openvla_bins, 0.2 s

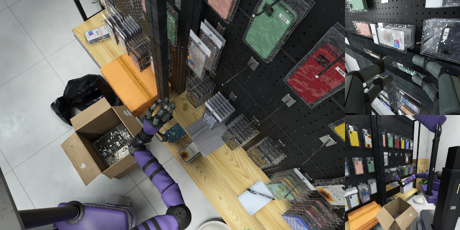R -25 -46 1050, 51 -77 -39, 47 -12 87, 34, tips 18 -25 147, 18 25 147, -18 25 147, -18 -25 146. Camera 1801, 0 -30 -95

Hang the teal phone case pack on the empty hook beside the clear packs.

129 138 144 105 112 124 69 128 128 128 128 128 128 128 128 128 128 128 128
